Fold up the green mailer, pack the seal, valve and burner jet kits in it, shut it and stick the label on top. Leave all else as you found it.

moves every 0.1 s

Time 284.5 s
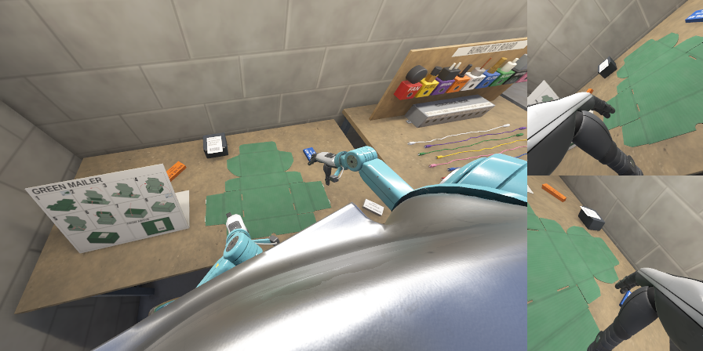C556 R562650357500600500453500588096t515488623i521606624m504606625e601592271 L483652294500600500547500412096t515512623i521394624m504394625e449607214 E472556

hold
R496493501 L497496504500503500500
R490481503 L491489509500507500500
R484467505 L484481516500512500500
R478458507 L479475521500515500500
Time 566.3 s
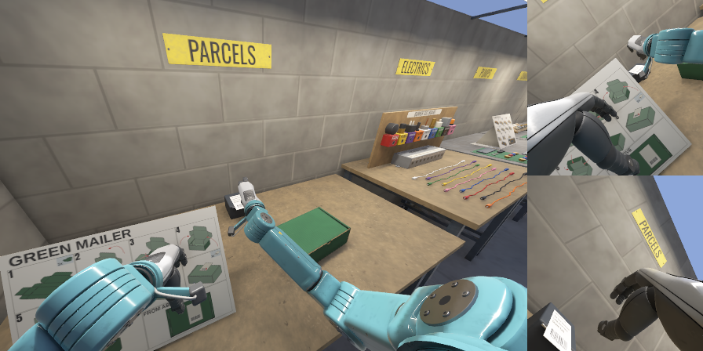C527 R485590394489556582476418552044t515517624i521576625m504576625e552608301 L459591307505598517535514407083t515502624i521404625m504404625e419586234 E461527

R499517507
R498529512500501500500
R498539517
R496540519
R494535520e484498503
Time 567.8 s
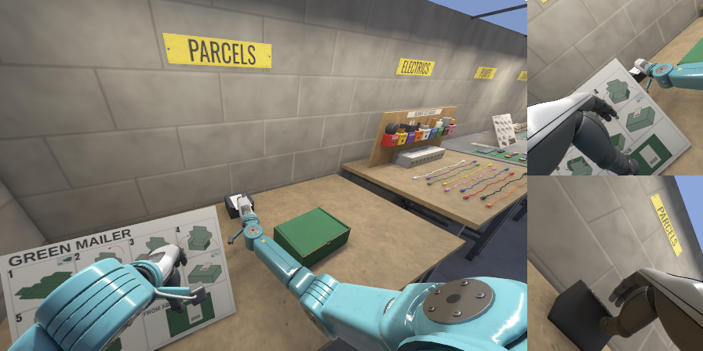C527 R480617411490556582476418552029t515524624i521568626m504568625e539605304 L459591307505598517535514407083t515502624i521404625m504404625e419586234 E461527

Rt500504500i500494500m500495500
Rt500504500i500494500m500495500
Rt500504500i500494500m500495500
Rt500505500i500494500m500495500
Rt500505500i500494500m500495500
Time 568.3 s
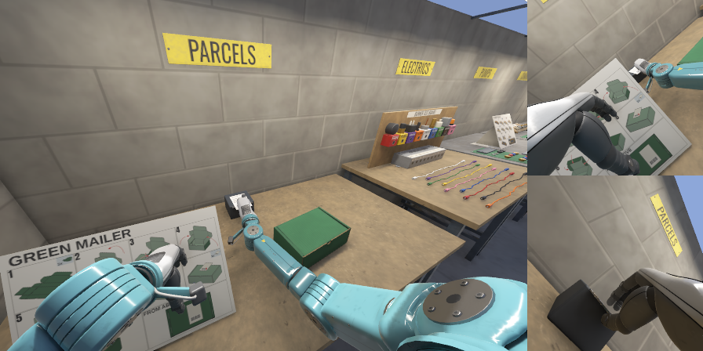C527 R480617411490556582476418552015t516530624i521559626m504561625e539605304 L459591307505598517535514407083t515502624i521404625m504404625e419586234 E461527

Rt500505500i500494500m500495500
Rt499505500i500494500m500495500
Rt499505500m500494500
Rt500503500i500498499m500494500
Rt501504499i500495498m500500499
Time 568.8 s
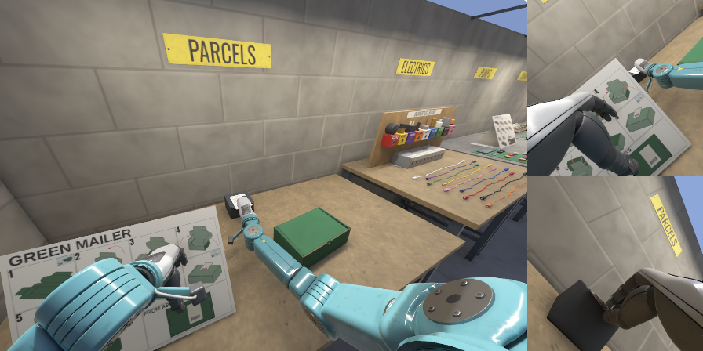C527 R480617411490556583476418552002t515536625i521553626m504552626e539605304 L459591307505598517535514407083t515502624i521404625m504404625e419586234 E461527

Rt501507497i499492497m500500498
Rt501510496i499490496m500500498
hold
R500499499t501507498
R500491498i499491497
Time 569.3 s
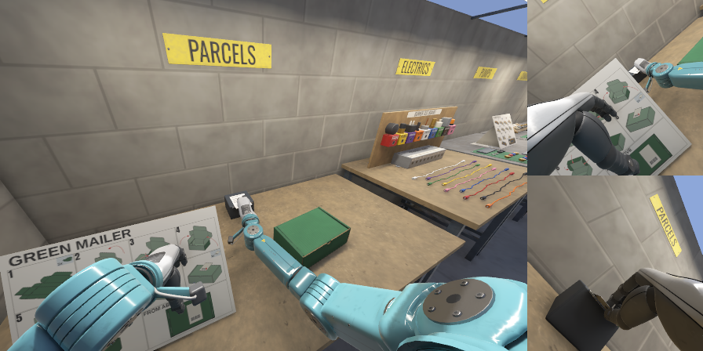C527 R480616411490555583476418552000t515539623i521553626m504552624e539605304 L459591307505598517535514407083t515502624i521404625m504404625e419586234 E461527

R501480496
R502467493i499490497m500499500
R504459492t501506498m500498500
R505456492i500493497
R504458491t501507498
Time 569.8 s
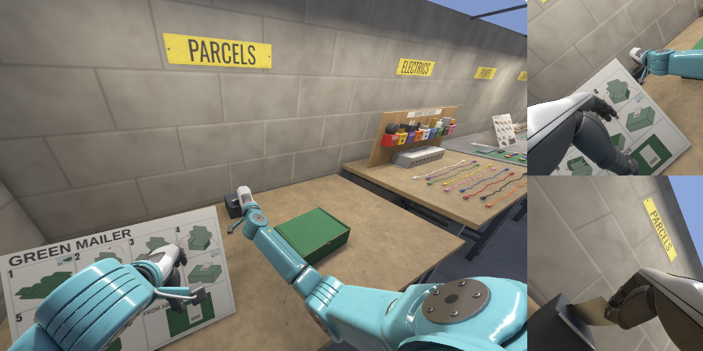C527 R482600408490556582476418552000t515538624i521548625m504552624e542606303 L459591307505598517535514407083t515502624i521404625m504404625e419586234 E461527

R503466492t501508497i500496498m500498499
R502476494
R501488497
hold
R500500500
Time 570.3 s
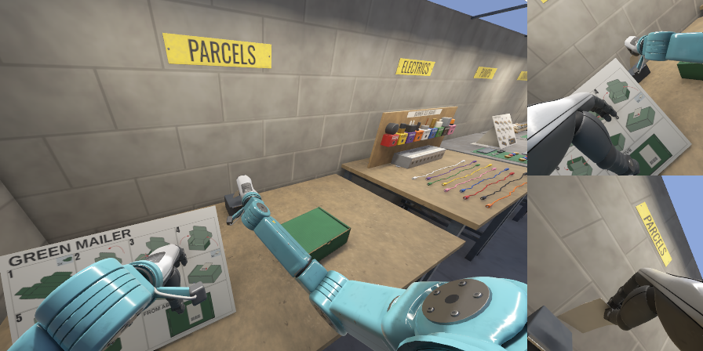C527 R483589405490556582476418552000t515537624i521547624m504552624e545605306 L459591307505598517535514407083t515502624i521404625m504404625e419586234 E461527

hold
hold
hold
Ri499498499m500497498
R501500500
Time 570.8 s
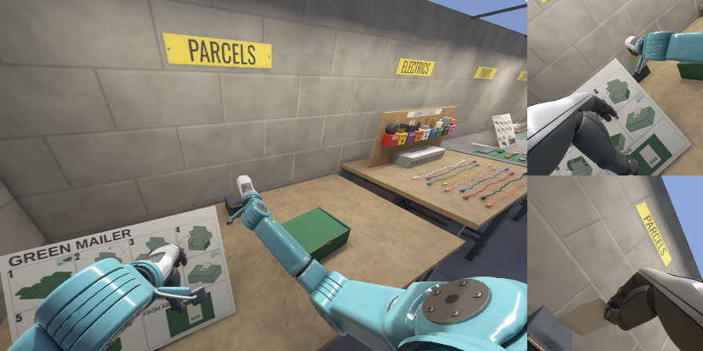C527 R483589405490556582476418552000t515537624i521547624m504552624e544605306 L459591307505598517535514407083t515502624i521404625m504404625e419586234 E461527

hold
hold
hold
hold
B500499494
B500498484
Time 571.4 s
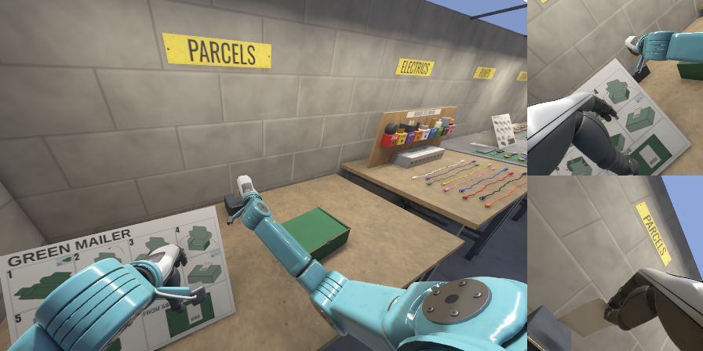C527 R483589405490556582476418552000t515537624i520547624m504551624e545605305 L459591307505598517535514407083t515502624i521404625m504404625e419586235 E461527

B500496472
B500495461
B500494452
B500493443
B500492436
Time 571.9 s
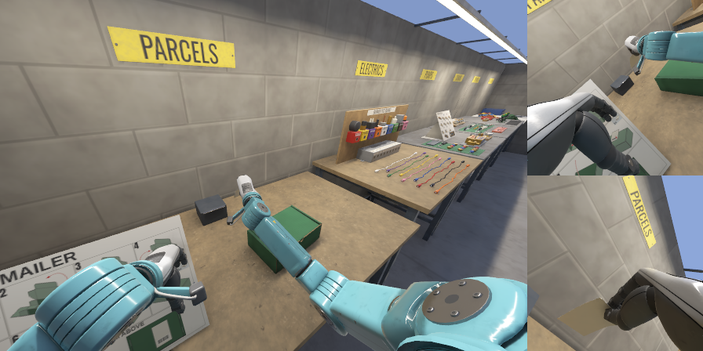C527 R483589405490556582476418552000t515537624i520547624m504551624e545605306 L459591307505598517535514407083t515502624i521404625m504404625e419586234 E461527

B499491430
Rt502510497i500499499 B499491426
B500491424
R500500500 B500491424
B500491425
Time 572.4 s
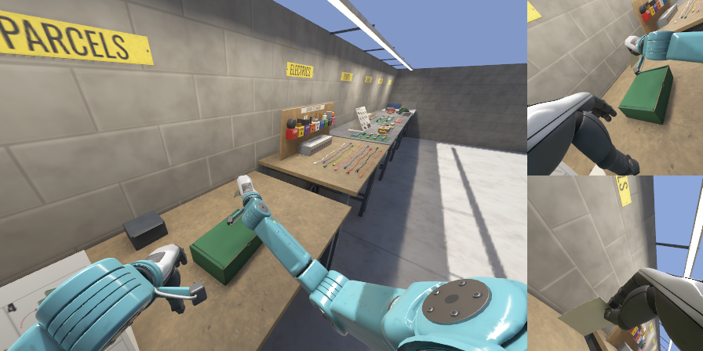C527 R483589405490556582476418552000t515538624i520548625m504551624e548605305 L459591307505598517535514407083t515502624i521404625m504404625e420586237 E461527

B499491428
B499492433
B500492439
Rm501497498 B500493447
B500495456
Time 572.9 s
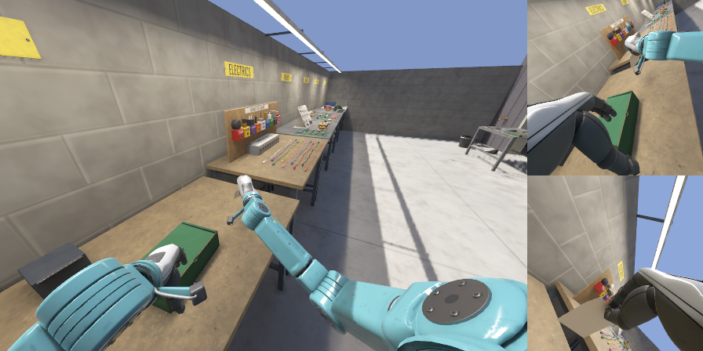C527 R483589405490556582476418552000t515538624i520548625m504551623e545605305 L459591307505598517535514407083t515502624i521404625m504404625e419586234 E461527

B500496466
R499499499501501499500 B500497477
B500499489
hold
hold
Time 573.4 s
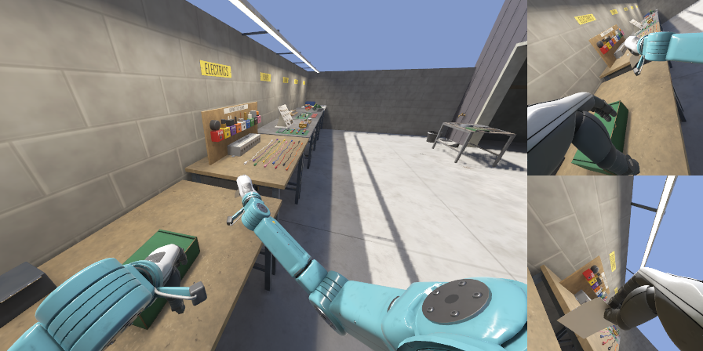C527 R483589405491555583476418552000t515538624i520548625m505551623e544605305 L459591307505598517535514407083t515502624i521404625m504404625e419586234 E461527

hold
hold
R500500500 E503500
E520503
E550507
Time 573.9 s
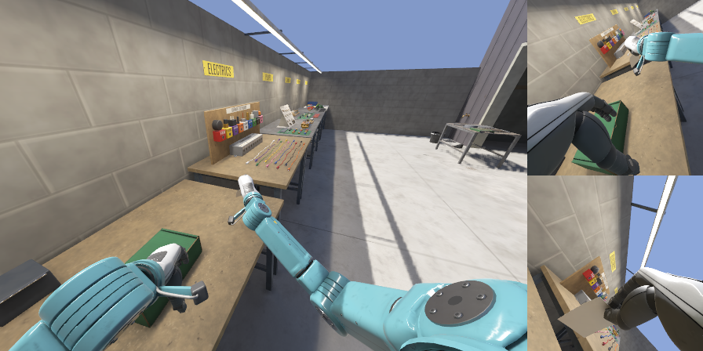C527 R484589406492555583476418552000t515538624i520548625m505551623e545605305 L459591307505598517534514407083t515502624i521404625m504404625e419586235 E462527

E584511
E609514
E619516
E611515
E587512
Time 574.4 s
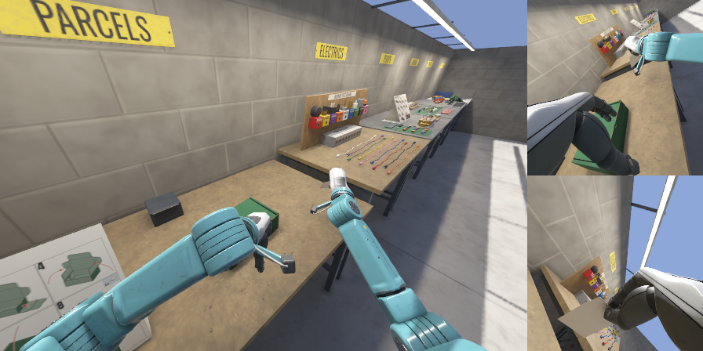C531 R582587389536555575507418557000t515538624i520548625m505551623e581603272 L509589319513598511480514403083t515502624i521404625m504404625e437584279 E493531

E552507
hold
hold
hold
Rt501509497i500499500
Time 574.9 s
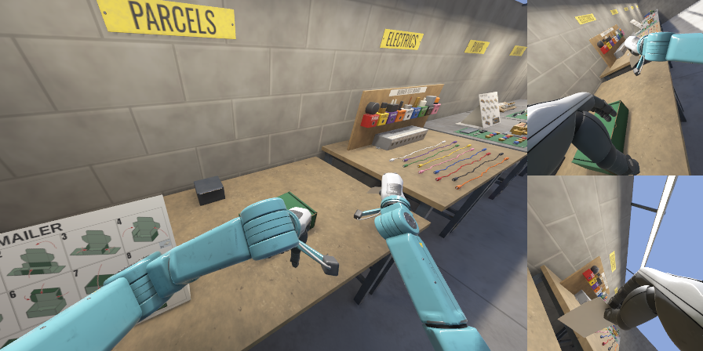C532 R610586373549555567517418555000t515538624i520548625m505551623e588602258 L526588317515598509463514408083t515502624i521404625m504404625e447584290 E504532

Rt501508497
hold
R497500500500499500500 L499500502t500495500i500504500m500503500
R487500499500496500500t501507498i500496498 L494501512501502500500t500490500i500509500m500509500e485491507
R474501498500492500500 L487503523502504501500t500487500i500512500m500512500e475487509
